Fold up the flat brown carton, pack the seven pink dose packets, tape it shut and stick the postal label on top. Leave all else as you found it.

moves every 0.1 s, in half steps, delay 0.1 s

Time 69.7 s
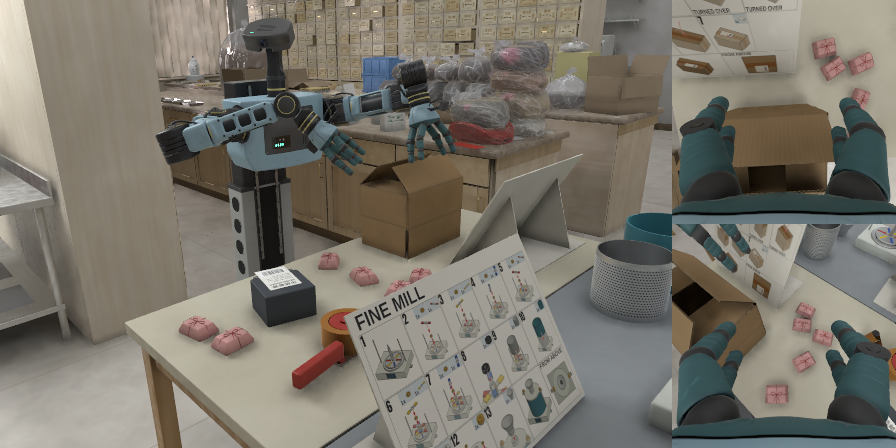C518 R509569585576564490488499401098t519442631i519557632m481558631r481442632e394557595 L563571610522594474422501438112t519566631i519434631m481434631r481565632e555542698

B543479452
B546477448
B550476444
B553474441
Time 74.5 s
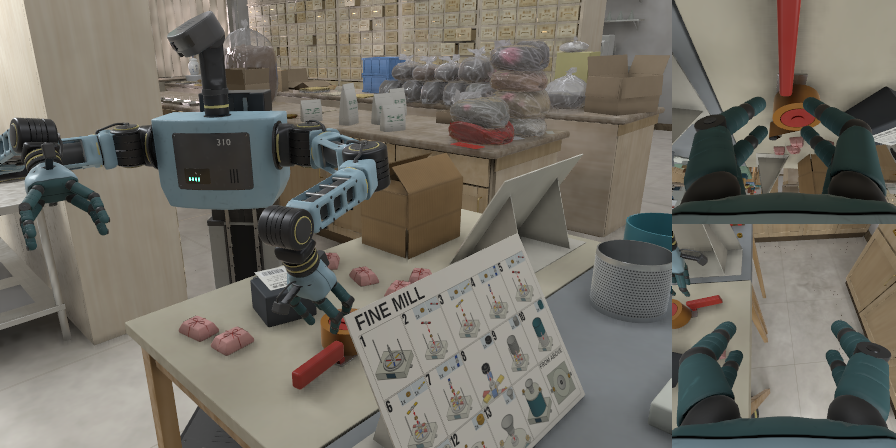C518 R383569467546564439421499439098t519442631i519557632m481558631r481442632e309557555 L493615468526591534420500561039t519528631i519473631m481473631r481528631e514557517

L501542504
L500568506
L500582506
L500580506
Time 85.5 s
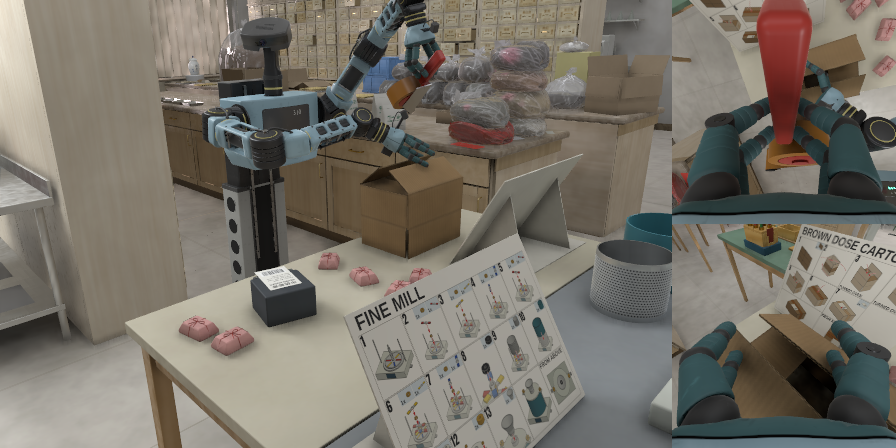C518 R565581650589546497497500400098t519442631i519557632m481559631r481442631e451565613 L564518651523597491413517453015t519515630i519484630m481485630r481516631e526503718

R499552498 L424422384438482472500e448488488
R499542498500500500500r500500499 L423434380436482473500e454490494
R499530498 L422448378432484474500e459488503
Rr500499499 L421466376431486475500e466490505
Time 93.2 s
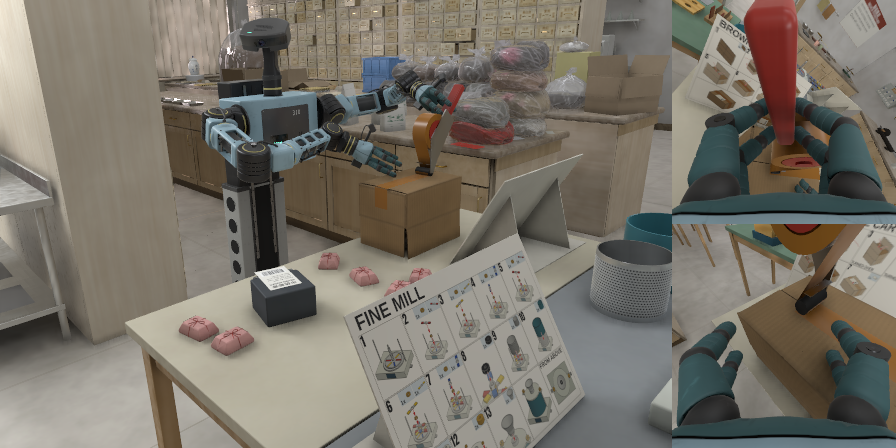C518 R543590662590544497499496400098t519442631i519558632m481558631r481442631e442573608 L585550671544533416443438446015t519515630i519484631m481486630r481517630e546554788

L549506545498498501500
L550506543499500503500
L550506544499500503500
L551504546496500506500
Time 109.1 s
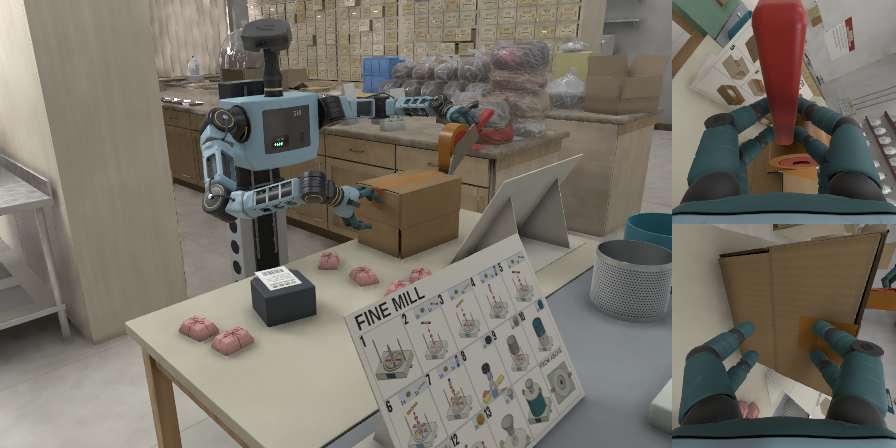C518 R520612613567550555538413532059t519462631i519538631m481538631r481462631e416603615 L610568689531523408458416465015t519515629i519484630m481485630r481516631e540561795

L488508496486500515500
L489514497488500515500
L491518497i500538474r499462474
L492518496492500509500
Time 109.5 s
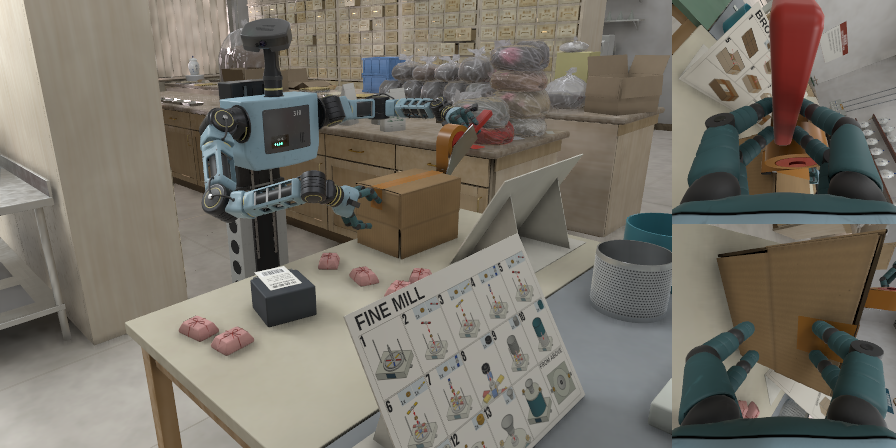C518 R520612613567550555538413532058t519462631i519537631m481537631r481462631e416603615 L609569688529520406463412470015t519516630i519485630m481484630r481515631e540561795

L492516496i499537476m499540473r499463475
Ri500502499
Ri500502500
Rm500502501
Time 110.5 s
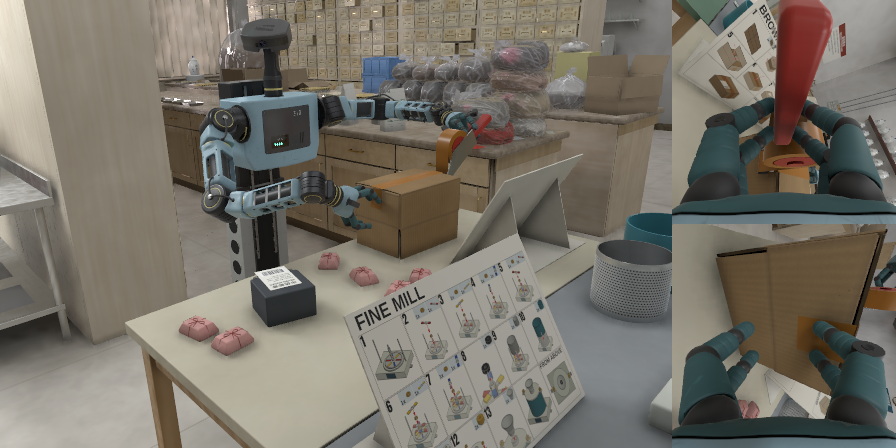C518 R520612613567549555538413532059t519462631i519538631m481537631r481462631e416603615 L609572688528519406465411472015t518516630i519485630m481483630r481514631e540562795

L504528507i499537476m499541472r499464475
L516524518i499537476m499541472r499464475
Ri500503501 L533516531497500503500i499537476m499540472r499463475
Ri500502501 L552496548498500501500t501471483i499537476m499540472r499463475
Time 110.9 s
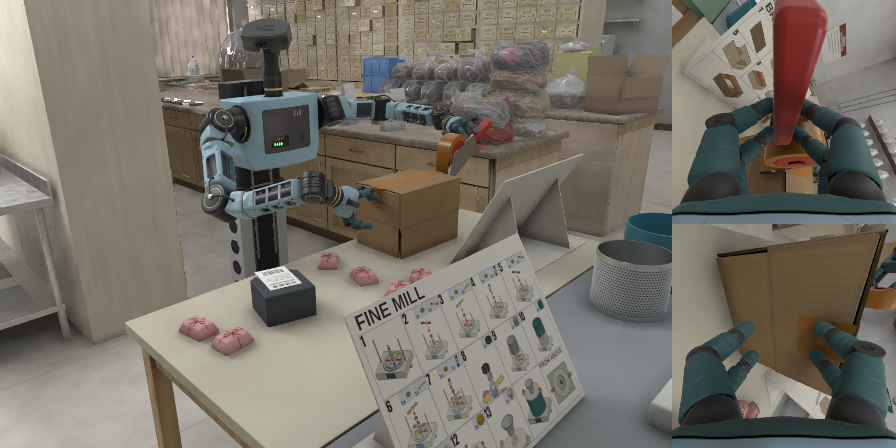C518 R520612613567549555538413532060t519462631i519538631m481538631r481462631e416603615 L610577689528519406465410472015t518516630i519485630m481484630r481515631e540562795

Ri500499500m500499500 L564476559501500497500i499537476m499540472r499463475
Rm500499500 L572448565504498494500i498537476m499540472r498463475
L572426565508498491500t500471484i498538476m499540473r498463475
Rm500499500 L566416560509498489500i498538476m498540473r498463475
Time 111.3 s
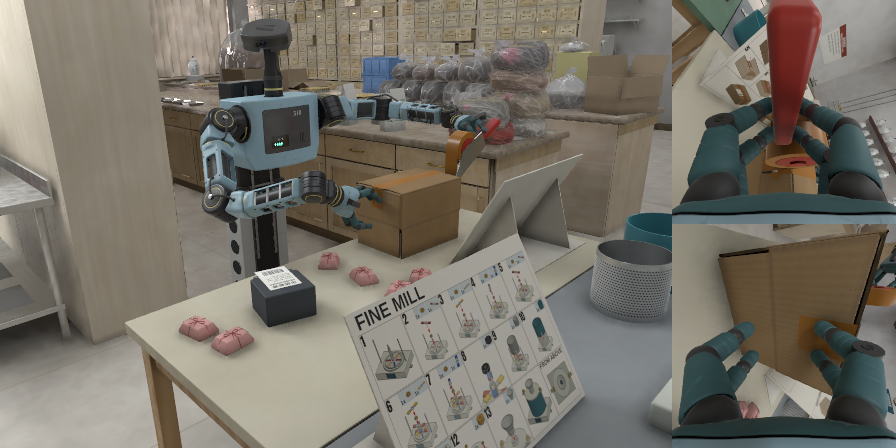C518 R520612613567550555538413532060t519462631i519539631m481539631r481462631e416603615 L620575697528519406464411471015t519516630i519485630m481484630r481515631e542561793

L555418551509498489500i498538476m498540472r498463475
L540438537i498538475m498540472r498463475
L520460521i498538475m498540472r498463475
L507480508i498538475m498540472r498463475
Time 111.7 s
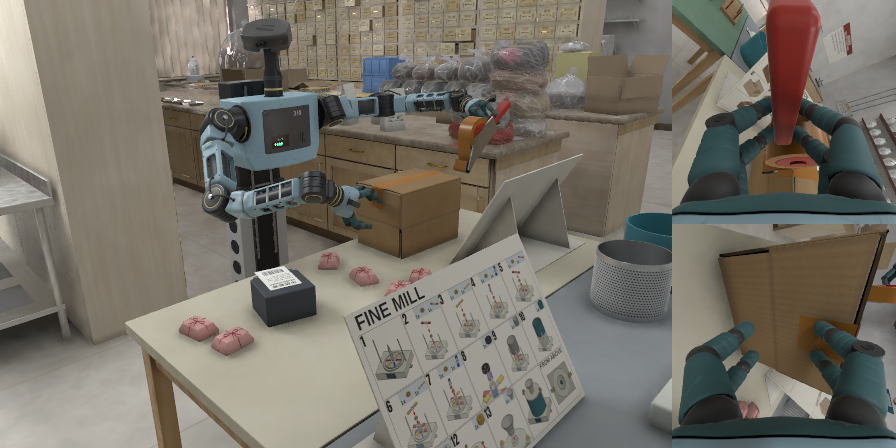C518 R520612613567550555538413532060t519462631i519538631m481538631r481462631e416603615 L630563706530522407459415466015t519516630i519485630m481484630r481515631e545558790

L499490503500500500500i498538475m498540472r498463475
Li498538475m498540472r498463475
Li498538475m498540472r498463475
Lt501471483i498538475m498540472r498463475
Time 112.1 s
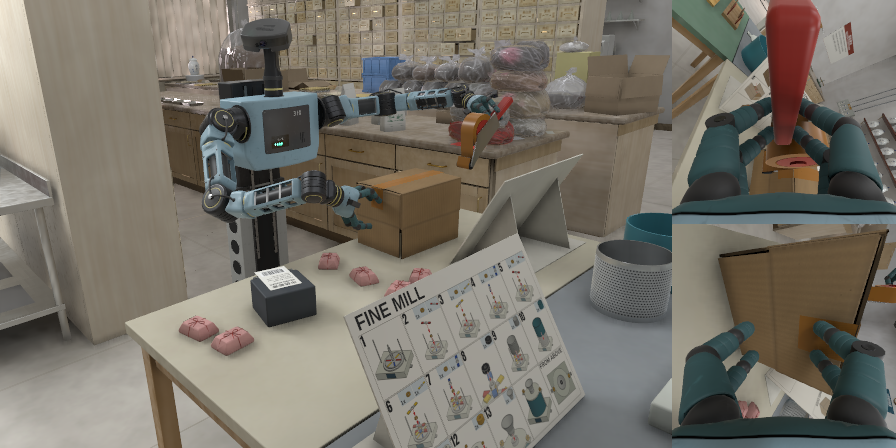C518 R520612613567550555538413532060t519462631i519538631m481538631r481462631e416603615 L632561707530523407458416465015t519516630i519485630m481484630r481515631e545557789

Li498538475m498540472r498463475
Li498538475m498540472r498463475
L494494500i498538476m498540472r498463476
L492492503i498538476m498541472r498463476
Li498538475m498541471r498463475
Li498538476m498541471r498463475
Li498538475m498540471r498463475
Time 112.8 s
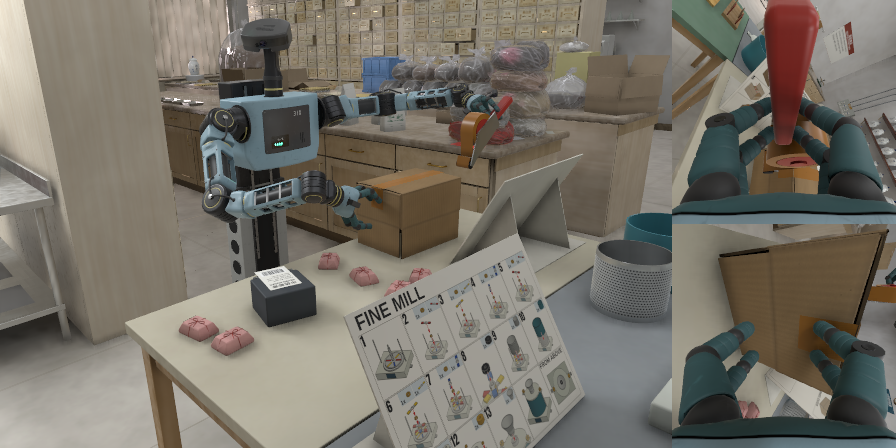C518 R520612613567550555538413532060t519462631i519538631m481538631r481462631e416603615 L632561707530523408458416465015t519516630i519485630m481484630r481515631e545557789

Li498538476m498540472r498463476
Li498538475m498540471r498463475
R494498500t500506500i500494500m500494500r500506500 L494500500497498505500i498538475m498541471r498463475
R485496492t500512500i500488500m500488500r500512500 L487518498499494523500i498538475m498541471r498463475
R475494483t500508500i500492500m500492500r500508500 L479542499502486546500i498538476m498540472r498463476
R472486478t500508499i500487498m500487498r500513498e489498497 L472562497507480565500i498538476m498540472r498463476
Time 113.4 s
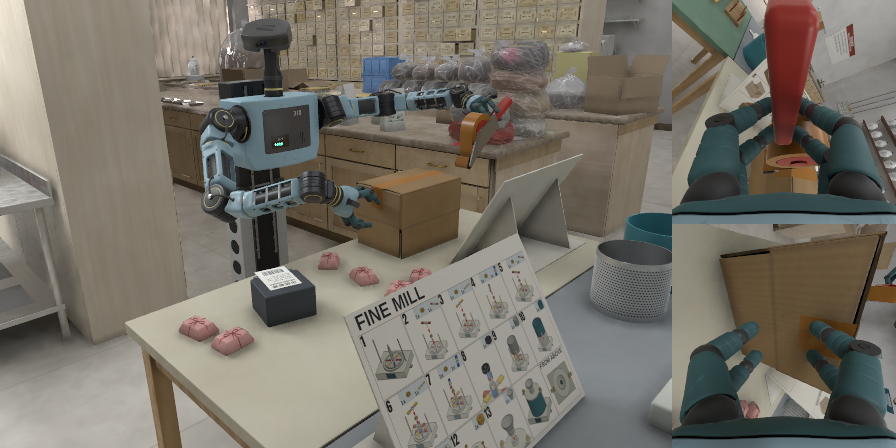C518 R519612613567550555538413532046t519469631i519532631m481532631r481468631e416603614 L631563707530525408463414465015t519516630i519485630m481484630r481515631e545557790

R472478480t500503500i500496500m500496500r500504500 L467574496509474577500i498538476m498541471r498463475
R479468486t500509498i500487497m500486497r500513497 L467580496509470584500i498538476m498541471r498463475
R487464492t500519494i500474490m500473490r500526490 L465584497509466585500i498538476m498541471r498463475
R493470498t500499501i500502501m500502501r500498501 L465586497510462587500i498538476m498541471r498463475
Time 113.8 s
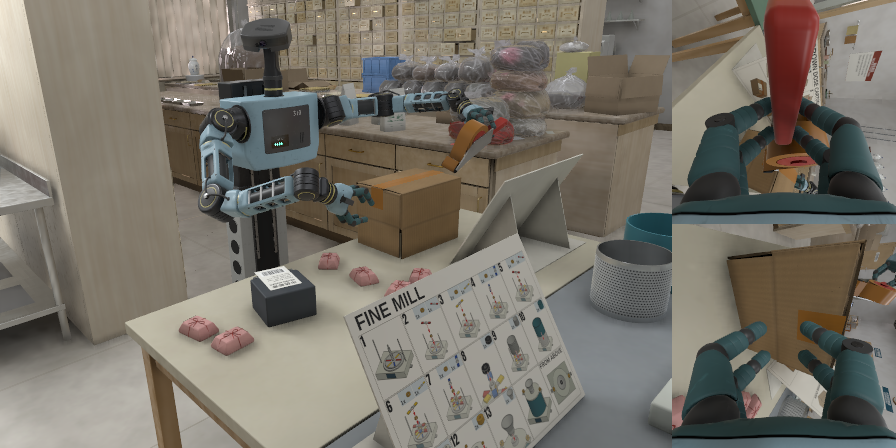C518 R516609609567550555538413532028t519477630i519522630m481522630r481479630e414603614 L626575706529542414506410458015t520516630i519484630m481484630r481515631e544558791

Rt500494502m500509502 L465586495511458585500i498538476m498541471r498463475
L465586495512454582500i498538476m498541471r497463475
L465584495514450580500i498538476m498541471r497463475
L465586495515446577500i497538476m498541471r497462475
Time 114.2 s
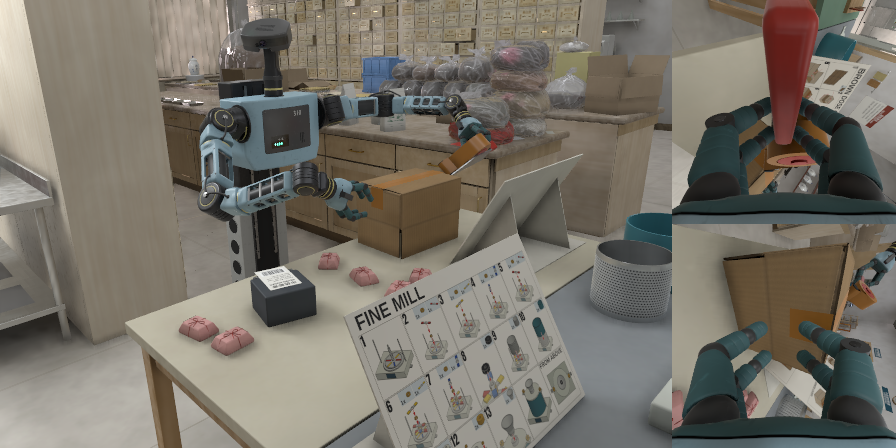C518 R515606609567550555538413532032t519475631i519524631m481524631r481476631e414602613 L621591706524561424554427459015t520515630i519484630m481484630r481516631e544558791

L465586495516442575500i497538476m498540471r497462475
L465586495517440570500i497538476m498540471r497462475
L465586495518438568500i497538476m498540471r497462474
L466586494519436563500i497538476m498540471r497461474
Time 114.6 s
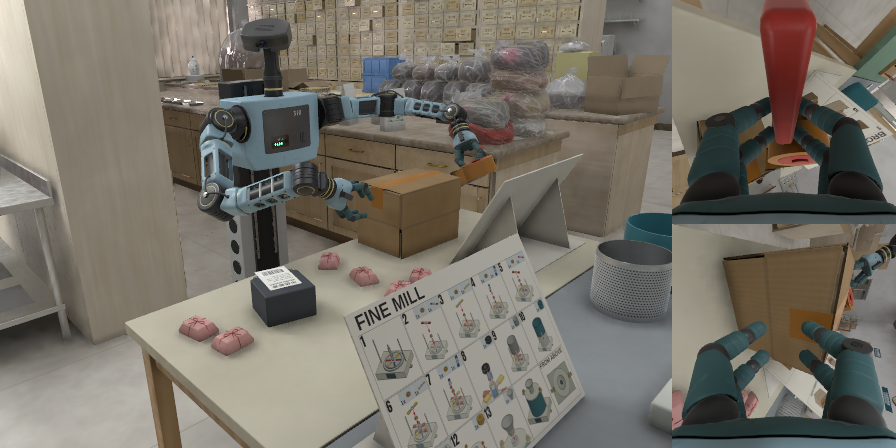C518 R515606609567550555538413532035t519474631i519526631m481526631r481474631e414602613 L616606705518577438589460476015t520515630i519484630m481485629r481516631e546557788

R496498499e500500500 L466586494521436556500i497538476m498540471r497461474e527488461
Re503500501 L471588495518442549500i497538476m498540471r497461474
L476586497515450539500i497538476m498540471r497461474
L484584501511464526500i497538476m498540471r497461474
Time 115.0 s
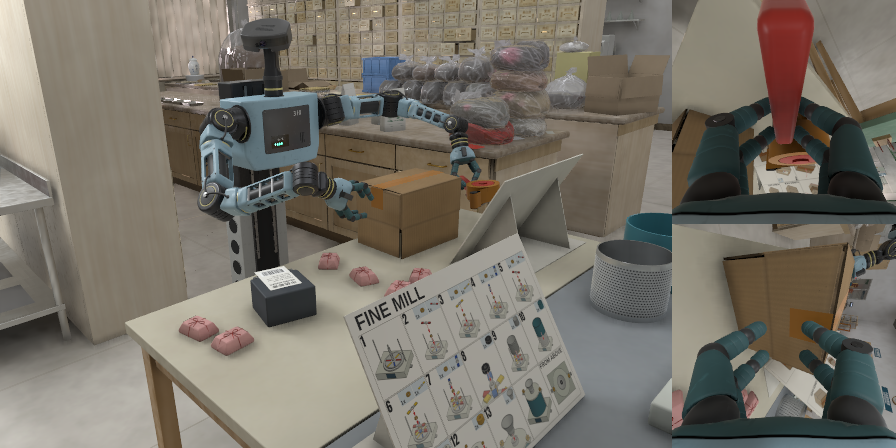C518 R515606609567550555538413532035t519474631i519526631m481526631r481474631e414602613 L611621704511588453599491506015t520515629i519484630m481485629r481516631e550556782

L487576500506478517500i497538476m498540471r497461474e518508473
L492558501i497538476m498539471r497461474e514510479
L494540502i497538476m498539472r497461474e510510486
L496520501i497538476m498539471r497461473e506506492
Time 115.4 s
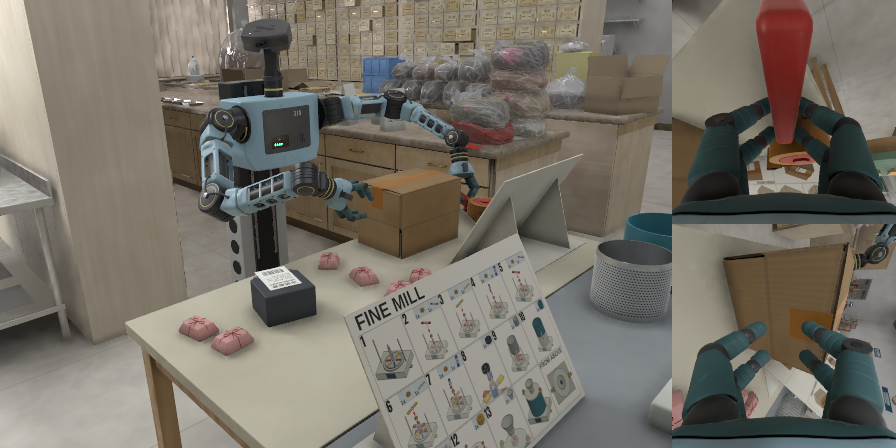C518 R515606609567550555538413532035t519474631i519526631m481526631r481474631e414602613 L610634704507591459598501519015t520515629i519484630m481485629r481516631e553556777

L496508501i497538476m498539471r497461473e503504497
Li497538476m498539471r497461473e502502499
L496496501499500496500i497538476m498539471r497461474
Li497538476m498539471r497461473
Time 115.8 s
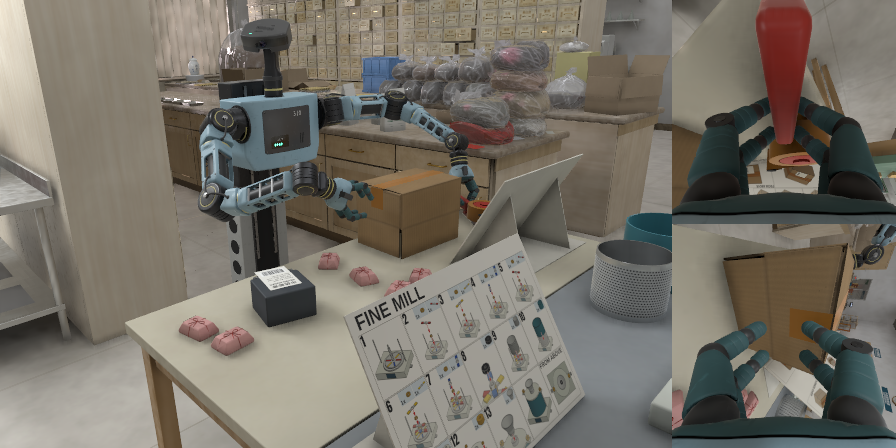C518 R515606609567550555538413532035t519474631i519526631m481526631r481474631e414602613 L610636704507591458598501519015t520515629i519484630m481485629r481516631e554557776

Li497538476m498539471r497461473
Li497538476m498539471r497461473
Li497538476m498539471r497461473
Li497538476m498539471r497461473
Li497538476m498539471r497461473
R496498499 Li497538476m498539471r497461473
R495498497 Li497538476m498539471r497461473
Li497538476m498539471r497461473
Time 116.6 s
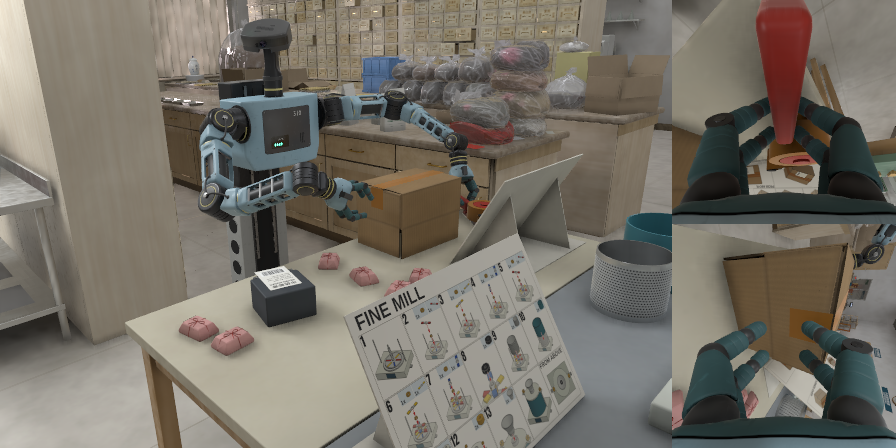C518 R515606609567550555538413532035t519474631i519526631m481526631r481474631e414602613 L610636705508591459598500519015t520515629i519484630m481485629r481516631e554557777

Li497538476m498539471r497461473
Li497538476m498539471r497461473
Li497538476m498539471r497461473
Li497538476m498539471r497461473
L497498499499500498500t500485494i498521491m498523489r498478490
Lt500499500i500499500m500501500r500501500
Lt500502500i500498500m500498500r500502500
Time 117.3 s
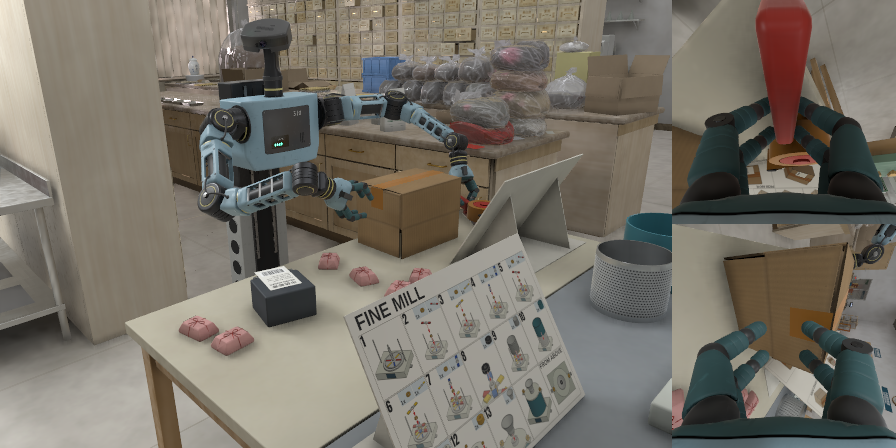C518 R515606609567550555538413532035t519474631i519526631m481526631r481474631e414602613 L610636704508591459598500519016t520516630i519484630m481485630r481517631e554557777

Lt500504500i500496500m500496500r500504500
Lt500508500i500493500m500493500r500509499
Lt499509500i500492500m500491500
Lt499506501i500494501m500493501r500506500
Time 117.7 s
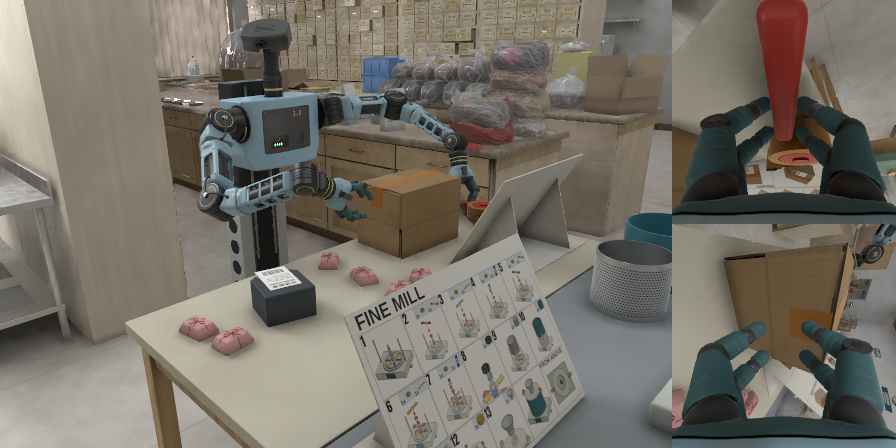C518 R515606609567550555538413532035t519474631i519526631m481526631r481474631e414602613 L610636704508591458598499519027t520522630i519478631m481479630r481523631e554557776

Lr500502500
L496488501i500499500
L496470499501500502500
L494446494500498506500
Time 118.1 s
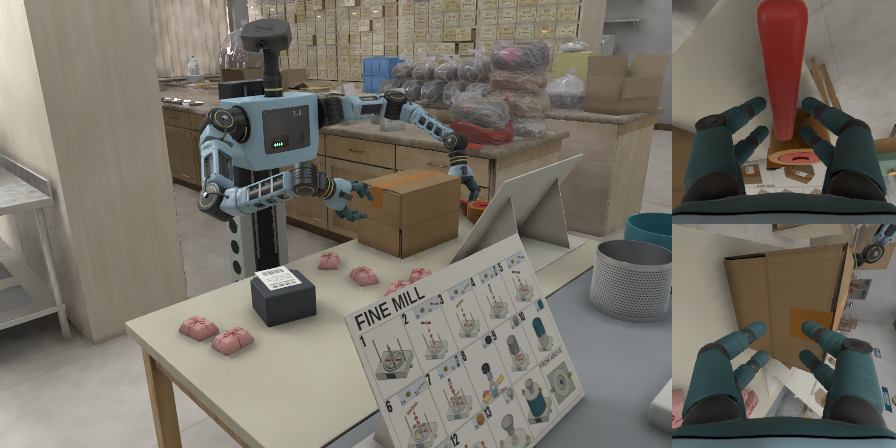C518 R515606609567550555538413532035t519474631i519526631m481526631r481474631e414602613 L610635704508591458598500519036t519526631i519474631m481474631r481527631e553557777

L489424485498496513500
L479416467495492529500
L464416442490488552500
L452422417487484576500
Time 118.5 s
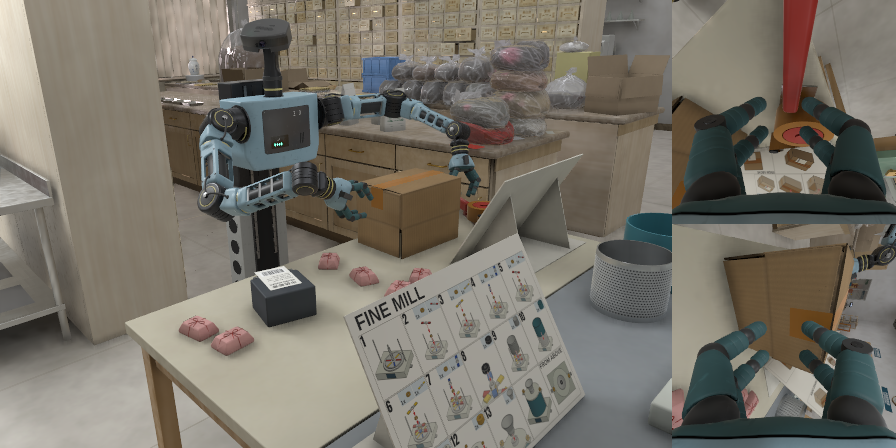C518 R515606609567550555538413532035t519474631i519526631m481526631r481474631e414602613 L608624701501590457597509522036t519526631i519474631m481474631r481527631e553555777

L439430398486482593500
L433436387488482603500
L430440384491482606500
L435446391493486599500
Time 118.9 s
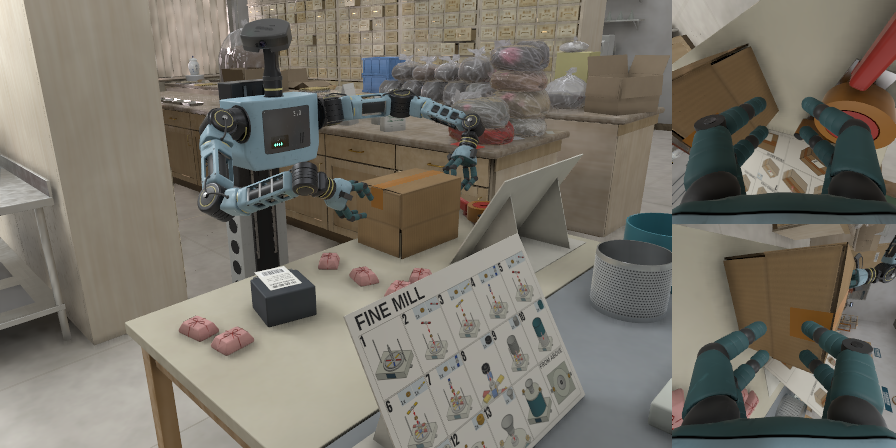C518 R515606609567550555538413532035t519474631i519526631m481526631r481474631e414602613 L598613686463578450578556529036t519526631i519474631m481474631r481527631e559553763

L441454406495488586500
L454468431496492564500
L470482461498496539500
L484492484
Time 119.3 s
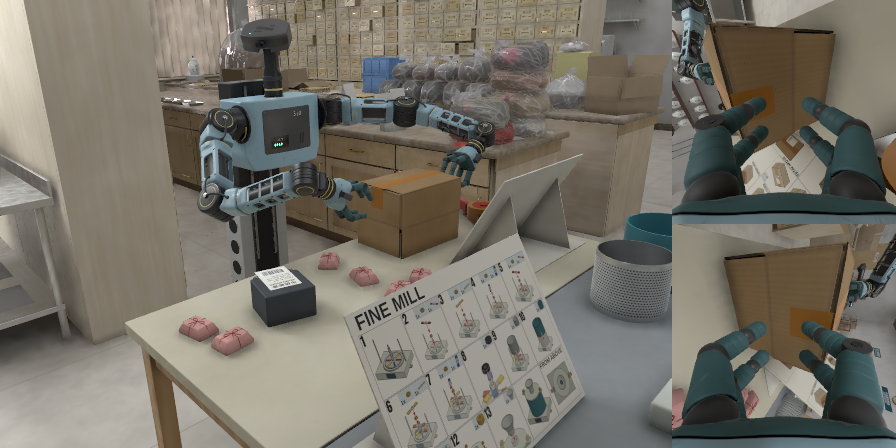C518 R515606609567550555538413532035t519474631i519526631m481526631r481474631e414602613 L589605671436554446543584532036t519526631i519474631m481474631r481527631e561559743

hold
hold
hold
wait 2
L498500501
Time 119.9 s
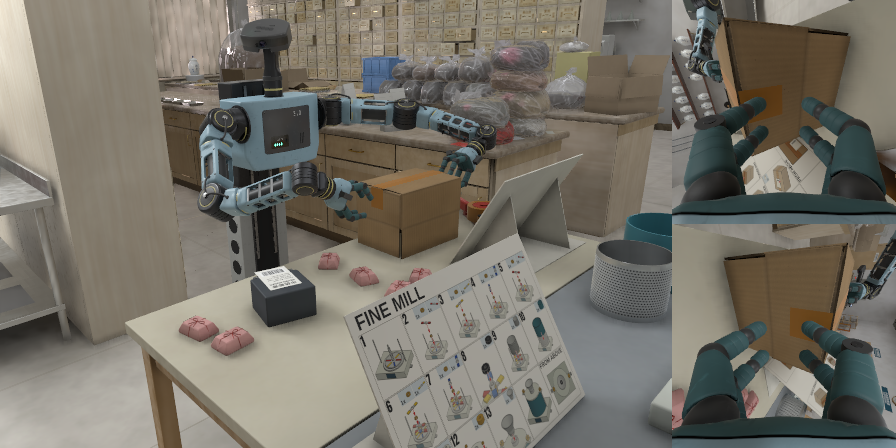C518 R515606609567550555538413532035t519474631i519526631m481526631r481474631e414602613 L588605670433550445539586532036t519526631i519474631m481474631r481527631e561561739

hold
hold
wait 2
R513498515 L485498494500498500500
R526498527 L475500487
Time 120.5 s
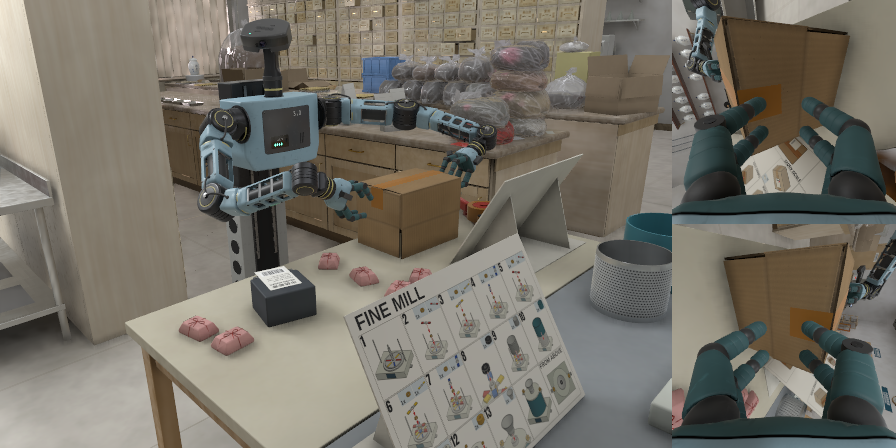C518 R515606609567550555538413532035t519474631i519526631m481526631r481474631e414602613 L588605670433550445539586532036t519526631i519474631m481474631r481527631e561561739

R535498535 L467500482
R534498533 L469500483
R525500525 L473498483
R516498518 L479494488498498501500
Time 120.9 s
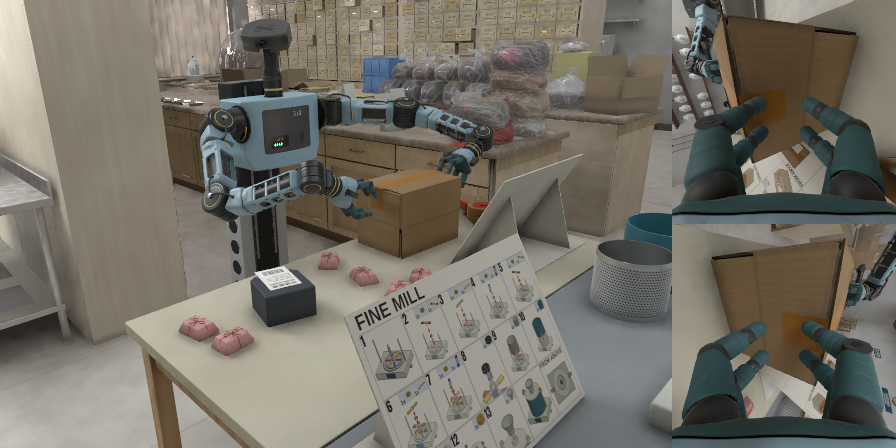C518 R520605613567550555538413532035t519474631i519526631m481526631r481474631e417602613 L584606667434550445539586532036t519526631i519474631m481474631r481527631e561560743

R508490512497500499500 L483488493497498499500
R501482510494500496500 L485480499495500497500
R490468516487500487500m500502501 L478468505486500490500
R477454520479498480500i500505501m500504501 L468454513475502483500i500495502m500495501
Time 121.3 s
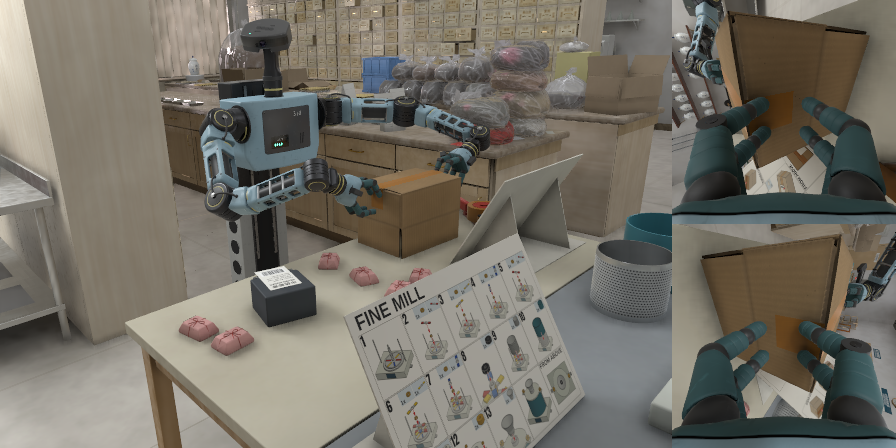C518 R522605615567550555538413533031t519474631i519522630m481523630r481474631e418602614 L582604666434550444539587532032t519526631i519478630m481478630r481527631e561559745

R463446529467498464500m500506501 L454446521460502473500i500494502
R452446539461496452500i500507502m500507502 L442444530447504467500i500493502m500493502
R447456543457492440500i500508502m500508502 L437454533436506466500i500492502m500492502
R449470542458488436500i500509502e421542547 L437466531430510466500i500491502m500491502
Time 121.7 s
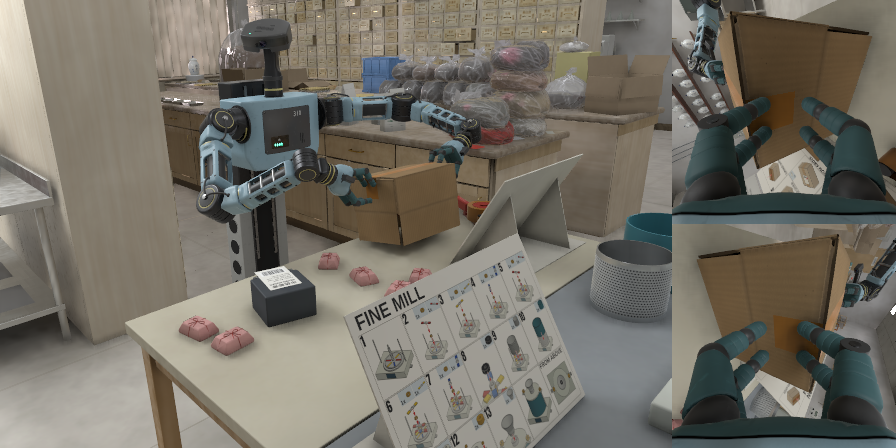C518 R518597618574547548524414546030t519474631i519521630m481522630r481474631e411604614 L577597669440546435549586515032t519526631i519478630m481478630r481527631e559556760

R456484538460486435500i500510502m500509502 L441482526429514471500i500490502m500490502
R463496535462484437500i500510502m500510502 L447494519432516472500m500490502
R470504531464484442500i500511502m500511503 L453504516437518475500i500490502m500489502
R473510528465482446500i500511502m500511503 L457508510441518473500i500490502m500489502
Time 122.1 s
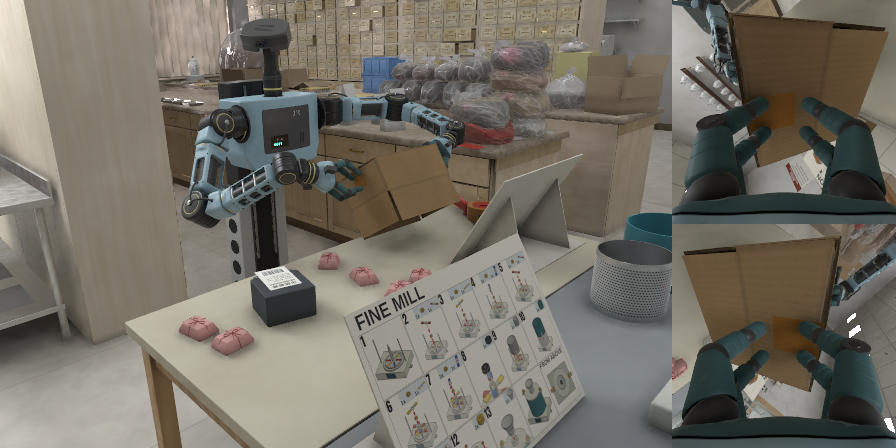C518 R510593624585529545492425565032t519474631i519523630m481522630r481474631e398610622 L569593674442529424563576481033t519526631i519477630m481477630r481527631e555559774

R479514526467482450500i500511502m500511503 L460514507445518474500i500490503m500489502
R483518525467480452500m500511502 L463518504447520473500i500490503m500489502
R488522521465480452500m500511502 L465520501449520473500m500489502
R492524521462480454500 L468522498448520471500m500490502e510516473
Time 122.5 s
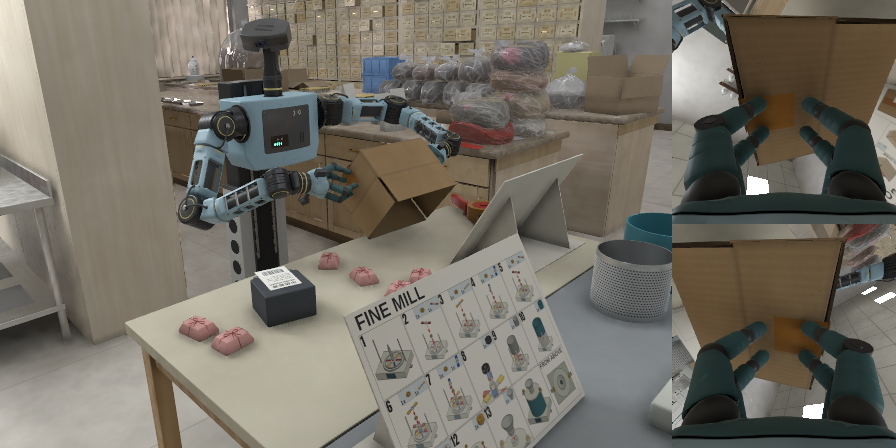C518 R506594627586513549465444575035t519474631i519526631m481525631r481474631e393615630 L564595677437513424568556453036t519526631i519473631m481474631r481527631e554561775

R496526518457478453500 L471524495447520467500e512518467
R497526518455478452500 L475526494446522463500e515518457
R502528514450478451500i500504501 L478528490444522457500i500497501m500494501
R506530511446478451500i500502501m500505501 L482530489441522454500i500499501m500496501
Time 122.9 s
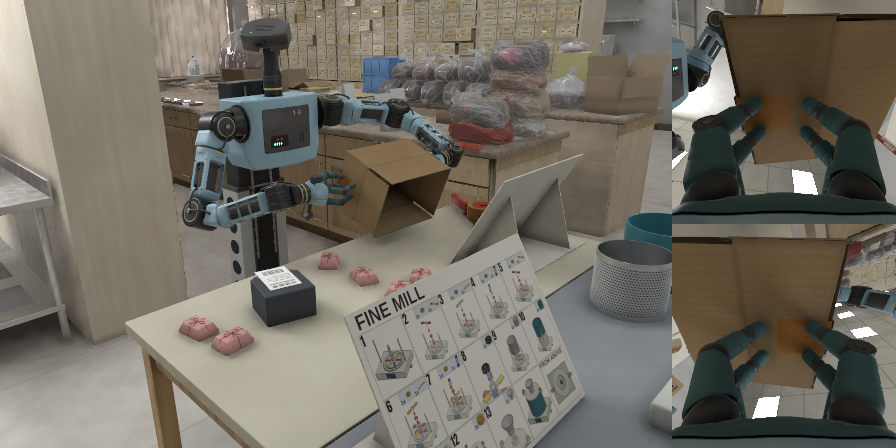C518 R504598629581502558444473578040t519474631i519531632m481529631r481474631e396618635 L561598678429503430568527432041t519526631i519469632m481470632r481527631e556564770

R508532506441478450500i500500501m500503501e546504498 L490530489439522450500i500501500m500498500
R511534501438478451500i500498501m500501501e549498488 L498532488440522446500i500503500m500500501
R515532495434474452500i500496500m500498501e553490476 L508532485441526444500i500502499m500500499r500499500
R520530489430472454500t500501500i500496498m500495499r500502500e560482463 L513532483444528438500t500499500i500505498m500506498r500497500
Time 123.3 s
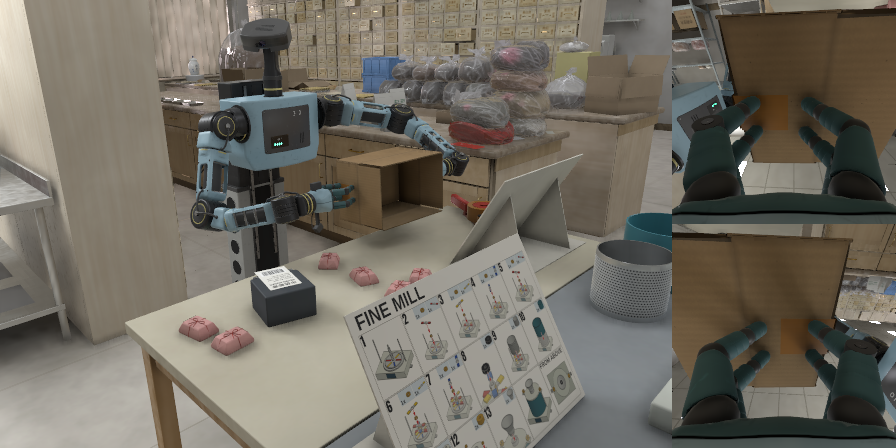C518 R504603629573501568433513573041t519475631i519533632m481533632r481476630e402618635 L561603677421501439560486421041t519525630i519468633m481467632r481525630e558568762

R526528483427470457500i500496498m500494498 L522530478447530435500
R529528480425470459500i500496498m500495498 L528528476450530432500i500504499m500505499
R535528478423470464500r500498501 L534526474451530430500m500504500
R536530475422474467500r500497501 L537528473453528429500i500502500r500503501
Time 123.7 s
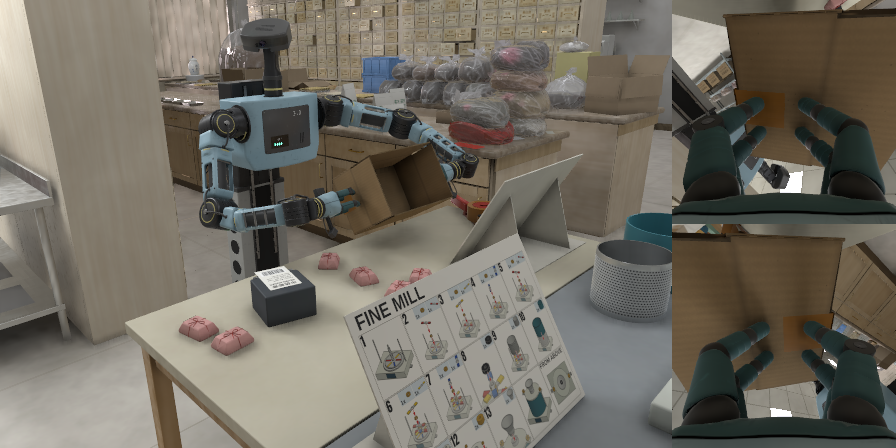C518 R507609626564512576432554549033t519478630i519528631m481528631r481480630e410615628 L565609675415513449537446424034t519522630i519472631m481472631r481520630e559571750

R540534474420476468500t500497501r500496501 L539534472455524427500t500503501
R543540471420480468500 L543540471457520426500r500504501
R545546470420486468500i500500501r500495501 L545546470457516426500t500504501
R546552472424490466500t500496501 L545554470456512430500r500505501
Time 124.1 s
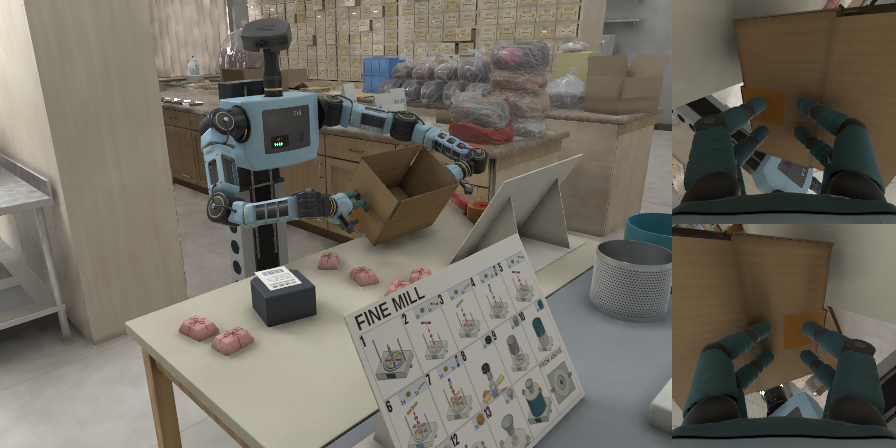C518 R513615621558534574440579511031t519479630i519527630m481527631r481480630e418610622 L572615671418534455501420439031t519521630i519474631m481474631r481520630e559572740

R542558475434494465500i500501500m500501500 L540558474457508440500m500499500
R535558480447496467500i500501500e511508513 L533558479461504452500
R523550486462498475500 L523550486470502466500i500499500
R510538491476500485500 L517536494480500479500
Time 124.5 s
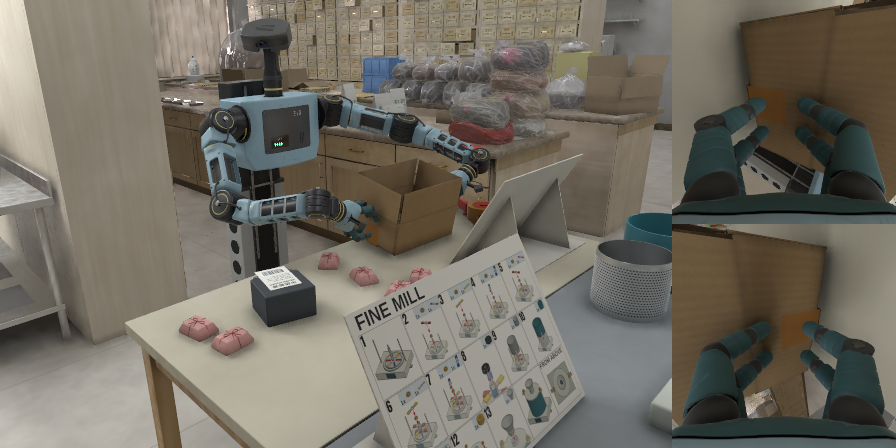C518 R520624616563549561455586477032t519478630i519527631m481527631r481479630e420608621 L580624667429548449470413460031t519521630i519474631m481474631r481521630e558573737

R496518487487500492500 L516518505490500489500
R482502483 L520502515
R473478475t500498501i500499501m500498501r500498501 L525478523t500502501i500501500r500502501
R465458471i500499500m500498500 L528458529
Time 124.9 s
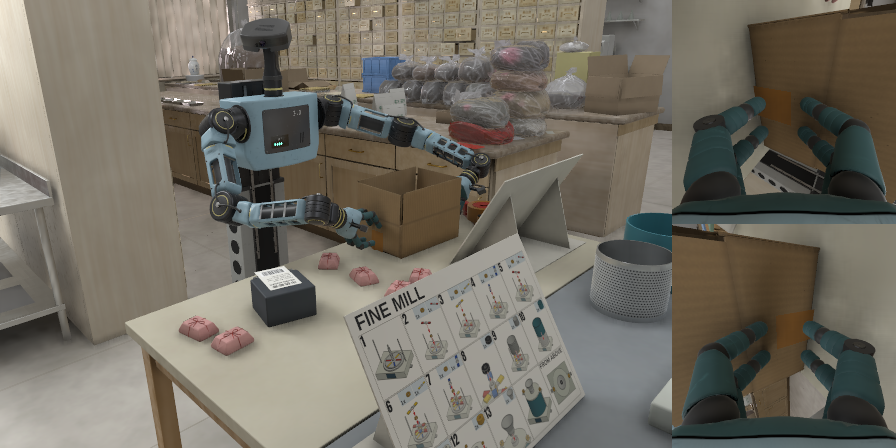C518 R521628614566550556461586468035t519475631i519527631m481528631r481476630e419609622 L584628667433550444462413468035t519524630i519473631m481474631r481524630e557576734

R463446472 L526446529
R467446477r500499500 L523444526
R478460484 L514458518
hold
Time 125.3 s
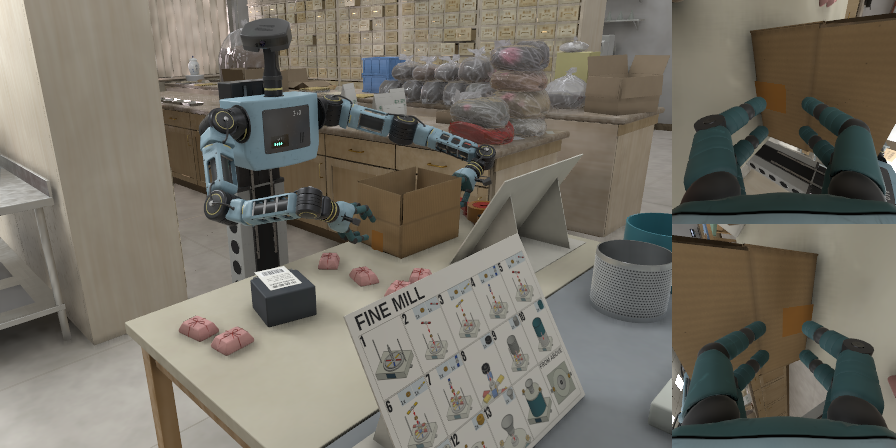C518 R516621610566550556461586467036t519474631i519526631m481526631r481474631e415608619 L589621671434550444462413468036t519526631i519474631m481474631r481526631e558573732

hold
hold
hold
hold
hold
